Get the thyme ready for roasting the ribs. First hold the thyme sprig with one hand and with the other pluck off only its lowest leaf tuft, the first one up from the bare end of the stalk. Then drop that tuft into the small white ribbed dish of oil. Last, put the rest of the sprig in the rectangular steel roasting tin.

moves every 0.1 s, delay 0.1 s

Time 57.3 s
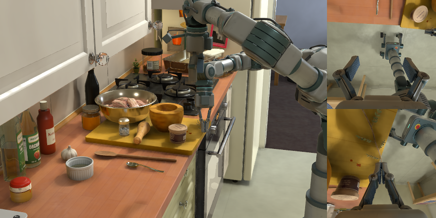C520 R539674688502595469600499505001e597623758 L523604616501600501527499596096e562562547

R511499503500483500500
R509499502500485500500e498497499
R508499501500487500500
R506499501500491500500
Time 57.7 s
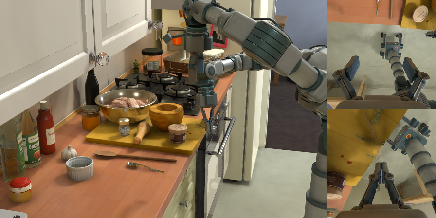C520 R543674690509595470596500529000e597622758 L523604616501600501527499596096e562562547

R505499500500494500500
R503499500500497500500
R501499500500499500510
R501499500500500500506
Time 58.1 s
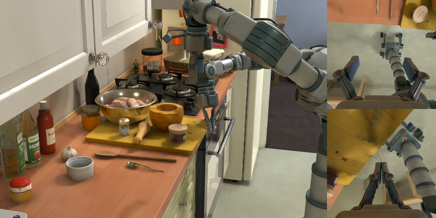C520 R544674690512595471593499536001e597622758 L523604616501600501527499596096e562562547

hold
hold
R501499500501500501500 L502499501500500500460
R502501499507500503500 L502501505501501499460
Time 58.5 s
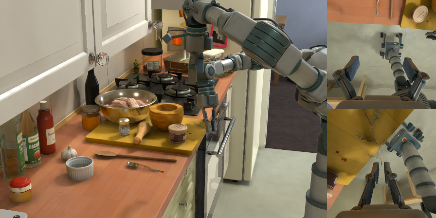C520 R544674690512595471593499536012e597622758 L523604616501600501527499596096e562562547

R502503498514500505500 L501504510503502498460
R502504498517500506500 L501508517506502497460
R502504497516500507500 L502511525508503496460
R502502498510500505500 L502515533510505495477
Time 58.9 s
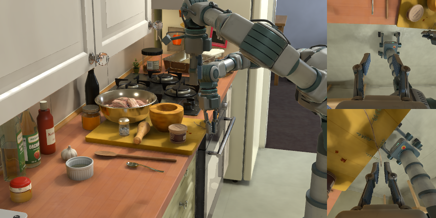C520 R544676689505599490593499536012e593619754 L523606621504600507529492595038e559564549

R501499500504500502488 L502518540513506494500e483513516
L502520544514507493500e482515518
R501499501 L502520545514507493500e481519519
L503520545514506493500e481522520
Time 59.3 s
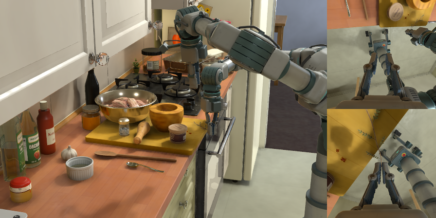C520 R544676689501600497593500536001e592618754 L524615638515596523536473589020e552570556

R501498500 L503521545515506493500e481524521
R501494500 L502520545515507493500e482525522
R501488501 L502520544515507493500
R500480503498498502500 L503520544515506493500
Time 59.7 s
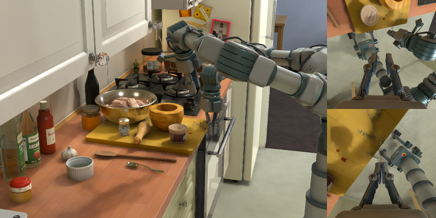C520 R544675689502600497593500536001e592617754 L524624657528587540540452578020e545580566

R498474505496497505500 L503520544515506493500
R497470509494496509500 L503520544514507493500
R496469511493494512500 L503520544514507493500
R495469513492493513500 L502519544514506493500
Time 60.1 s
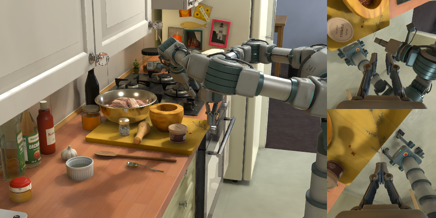C520 R543664692492599490591511540000e598614760 L524633676542574553541433562020e539595578

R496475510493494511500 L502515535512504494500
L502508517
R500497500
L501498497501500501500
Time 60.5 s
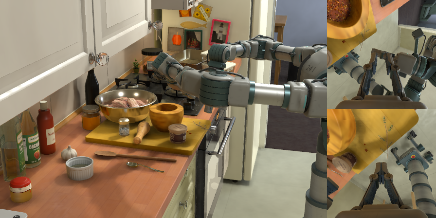C520 R541657696481596482586525545000e603613764 L525639688549564559539423551020e538603585

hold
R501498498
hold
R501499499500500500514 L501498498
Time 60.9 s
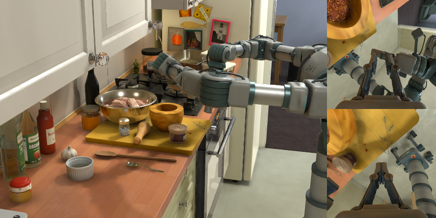C520 R541656695481597482586525545000e603613764 L525639688549564559539423550020e538603585

R501502498501501499500 L500496497502501499500
R502506496503502497500 L498494494503501498500e499512500
R503510493504504494500 L495492491505502498500e499517498
R504514491505505491500 L493491490506502497500e499513500
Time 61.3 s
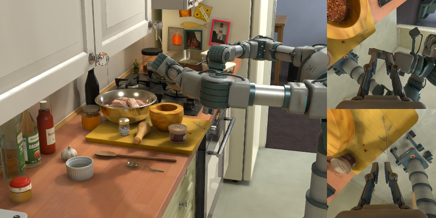C520 R542659695484597485587521544014e601614762 L524638686551561561538421548020e537607584

R505518490507506490500 L494491492505502497500
R506522490508507490500 L498495494503502498500
R505524492506506492500
R503521494504503494500 L501498499
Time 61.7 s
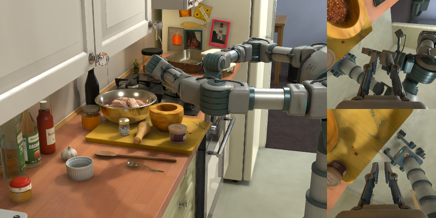C520 R543668691497600495593504536014e593615755 L522635684554556563537417542020e537609583

R502516497
R502512499
R502508499
R501505499
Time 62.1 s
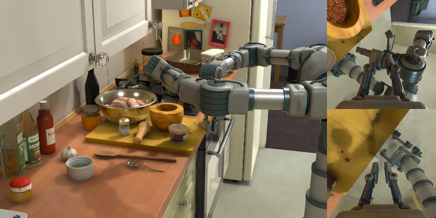C520 R544675690501600497594500535014e592619754 L521635684554556563537417542020e537609583

R501502500
R501500500500501500500
hold
hold
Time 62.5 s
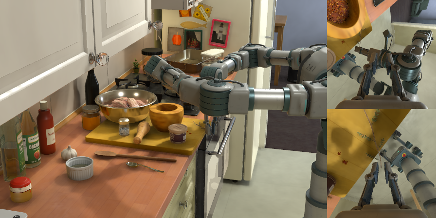C520 R543676690501600497594500534014e592619754 L521635684554556563537417542020e537609583

R501498499500500500486
hold
hold
hold
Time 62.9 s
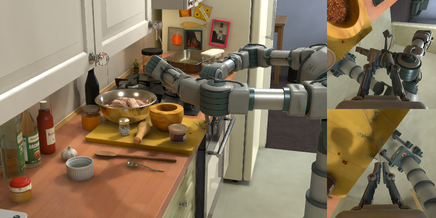C520 R543676690502600497594500534001e592619753 L521635684554556563537417542020e537609583

hold
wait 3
R501499499 L502497498
R500499498 L503497498
hold
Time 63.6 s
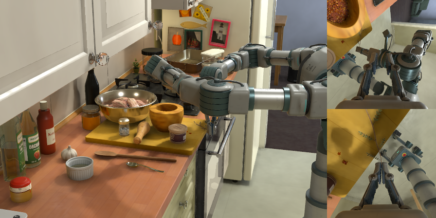C520 R543676689501600497594500534001e592619753 L522635683554556563537417542020e537609583

hold
hold
R501493499 L501500501501500500500
R501486500500499501500 L500502502503501499500e500510506
R500475501500498502500 L500504504505502498500e501519508
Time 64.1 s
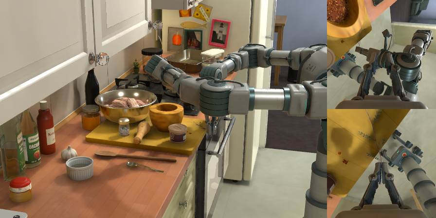C520 R543675689501600497594500534001e592618753 L522635684555555563537417541020e537610583

R498467503500497504500 L499507506507502497500e501523511
R494460506499494509500 L499510509509502497500e502523514
R493459509499491512500 L501513511510503496500e504527517
R492463509499491513500 L506512514508502497500e504526518
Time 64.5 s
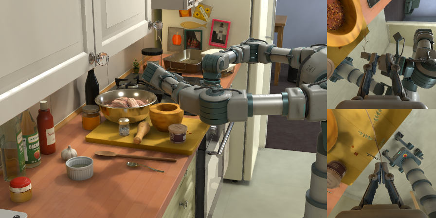C520 R541661691492600496591509541001e595611757 L521639687559545567534411530020e538620588

R493471508499492511500 L510511515505501498500
R495478506500494508500 L510507512
R498486503500497505500 L508504507501500500500
R499492501 L505500503
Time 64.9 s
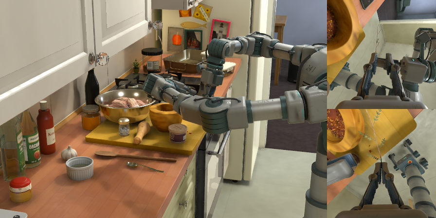C520 R539649695478597494584522550001e599608760 L524644693561539568532408524020e539626592

R500497499500499501500
hold
hold
hold
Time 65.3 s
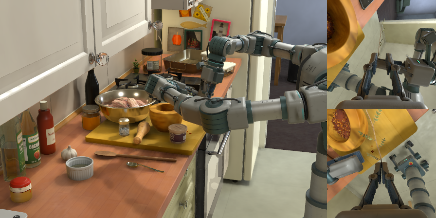C520 R538649695477597493583523551001e599608761 L525644694561539569533408523020e539626592

hold
hold
R501499498 L501498498
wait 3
L505502501
L508506503
L510508504
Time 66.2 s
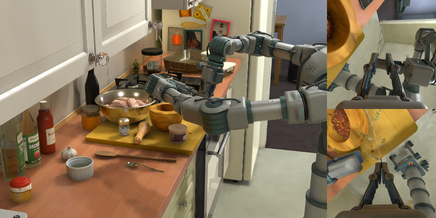C520 R538649695477597493583523551001e599608761 L525645694561539569533408523020e539627592

L510508504
L508506504
L506504503
L504502501
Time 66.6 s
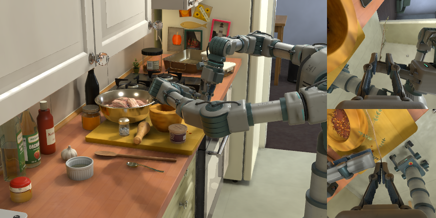C520 R538649695477597493583523551001e599608761 L529649696561539569533408523020e540629592

hold
hold
L501498498500500500480
hold
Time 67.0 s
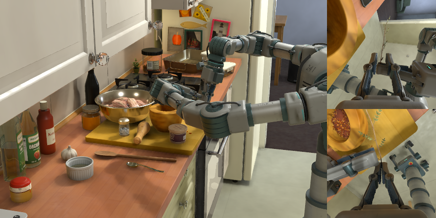C520 R538649695477597493583523551001e599608761 L529649697561539569533408523018e540629592

hold
hold
hold
hold
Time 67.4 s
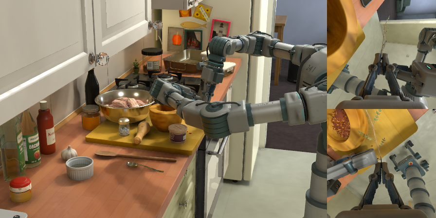C520 R538649695477597493583523551001e599608761 L529649697561539569533408523003e540629592

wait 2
L499497497
L496496495
L494494493
L490492491
L484490487499499501500
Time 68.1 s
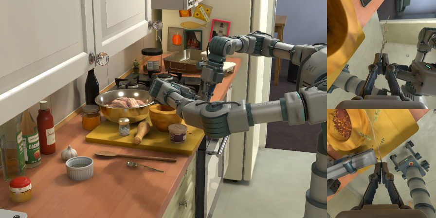C520 R538649695477597493583524551001e599608761 L527648695561539568532408523002e539628592

L481490484499498502500
L472492477499495504500
L466495470498493506500e497488484
L462499465496490507500e497487478
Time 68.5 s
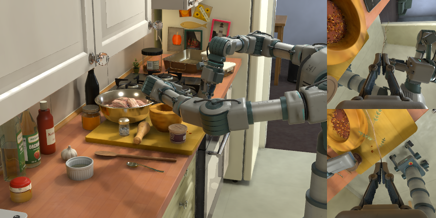C520 R538649695477597493583523551001e599608761 L517645688556543571535410527002e538624587

R501498499 L461502463496488509500e497489476
R502498505500501501500 L461505463495487510500
R504498512499502502500 L460504463495487510500
R506498523499502503500e520501515 L461505464495487510500
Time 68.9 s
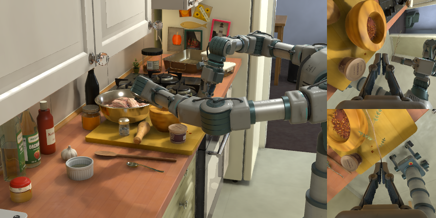C520 R539649696476597493583524550001e601608763 L499647672537554576540417539002e538620575

R508498534498503504500e530501521 L461505464495486510500
R511498543498504506500 L461505464495486511500
R512498550497505507500 L462506463495486511500
R512497553497505507500 L461503464495486511500e503492485
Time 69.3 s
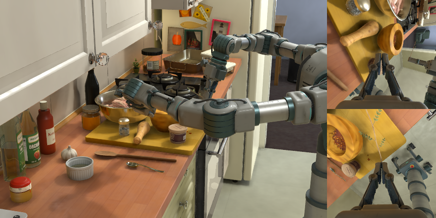C520 R542648712468594492583532545001e618609773 L482650656513563576543427553002e539618565

R512498553498505506500 L462505464495485511500
R512498553498505507500 L461505463495485511500
R512498553498505507500 L461506462494485511500
R512498552498505507500 L460505462494485511500
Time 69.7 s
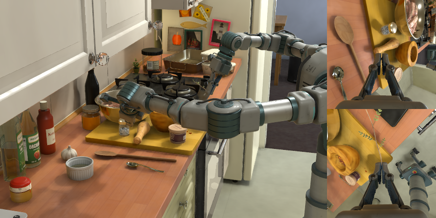C520 R547648735458590491583542537001e641612780 L465653641487569571541438567002e541616559

R512497552498505507500 L461505462495485511500
R511497552498505508500 L461505462495485511500e501499499
R511497552498505508500 L461505462495485511500e499499503
R512498552498506507500 L461506462495485511500e499500506
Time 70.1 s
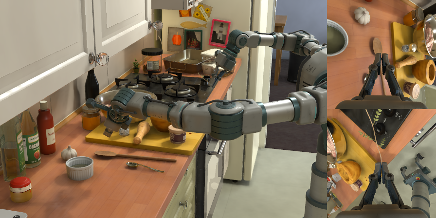C520 R552648758448585491580552530001e659611781 L447655624462570560534450580002e541615557

R512498552498506507500 L463510464495486511500
R510498546498504506500 L471515472496489509500
R509498538498504505500 L481521480497492506500
R507498527499503504500 L491520490498495503500
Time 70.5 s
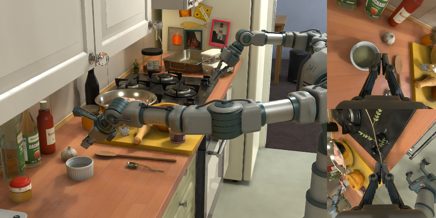C520 R557647779440579492576560523001e670610779 L433661611443567548525459588002e540619560

R505497517500502503500 L498515496
R503498507 L501508499
R501498501
hold
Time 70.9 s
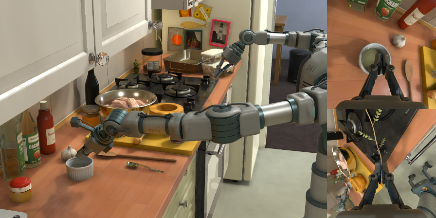C520 R558647786437577493575563520001e672610779 L431667609440566545523461589002e540621562

hold
hold
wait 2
L502498500
hold
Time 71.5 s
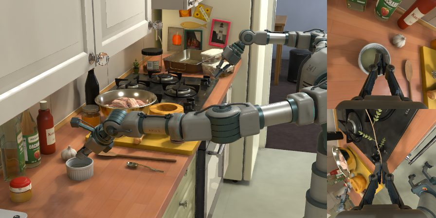C520 R558647786437577493575563520001e672610779 L431667610440567545523461589002e540621562

hold
hold
L502498499501500500513
hold
L502499498500500500500
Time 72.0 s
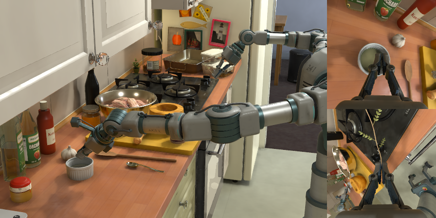C520 R558647786437577493575563520001e672610779 L431666610440566545523460589016e540621562

hold
L503496498
L503490498
L505482495
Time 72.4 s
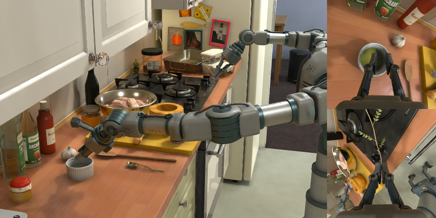C520 R558647786437577493575563520001e672610779 L432666610440566545523461589019e541620561

L507474491
L509467485501500500500
L510462478e506482479
L511463474e507483479
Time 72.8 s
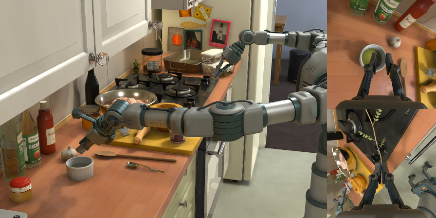C520 R558647786437577493575563520001e672610779 L434655605440566545523460589019e543614552

L510468475e506486483
L508476480500501500500e504490489
L505483486
L503490492
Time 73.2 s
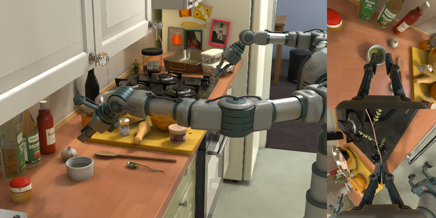C520 R558647786437577493575563520001e672610779 L438643596440566546524460589019e546609545

L502495497
hold
hold
L501499499
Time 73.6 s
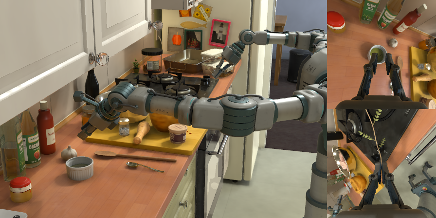C520 R558647786437577493575563520001e671610779 L438641595441566546524460588019e546608544

B500499500
B499494502
B498486505
B497478508
B497470510
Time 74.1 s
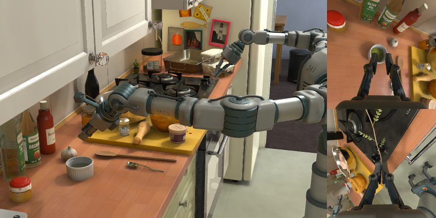C520 R558646786437578493575563522001e672610784 L439642595440566546523459588019e549608548

B496463512
B495457514
B494452516
B494447518
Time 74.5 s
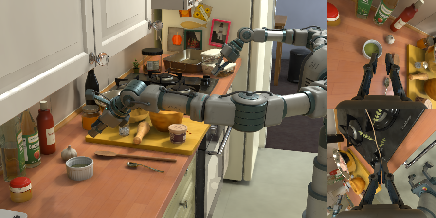C520 R559647800438577490574563524001e672610802 L447641604439566543520460589019e560608561

B493442520
B493438521
B492434522
B492431523
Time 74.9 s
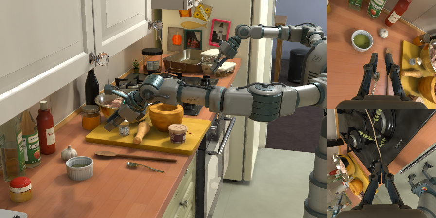C520 R558647818438577486572563528001e672610828 L459641616436566539514460590019e574608581

B492429524
B492428525
B492427525
B492428524
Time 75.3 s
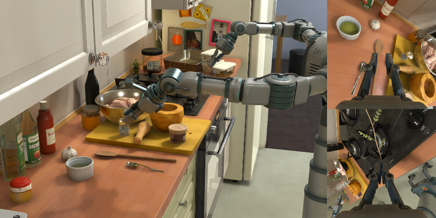C520 R556647840439577482570563534001e669610859 L472641631433566535508460591019e590608605

B492429524
B493431523
B493434522
B493438521
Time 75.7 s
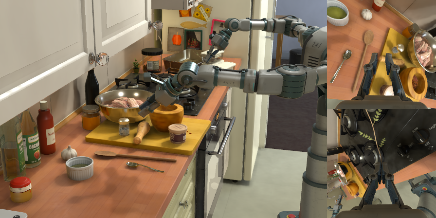C520 R553647862441577477568563538001e664610888 L484641648431566530501460592019e603608629

B493441520
B494446518
B494452516
B495458514
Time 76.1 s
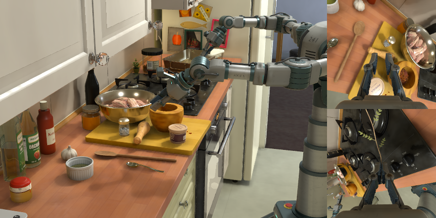C520 R549647880442577474565563542001e658610910 L493641662429566525496460592019e612609648

B496464513
B497471510
B497478507
B498486505
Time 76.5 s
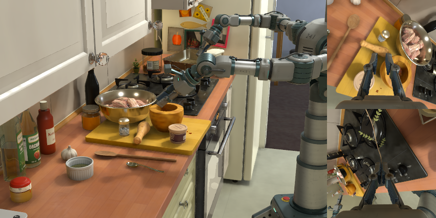C520 R546647890443577472564563544001e655610923 L497641670429566523493460591019e617609659

L502499497 B499493503
hold
hold
hold
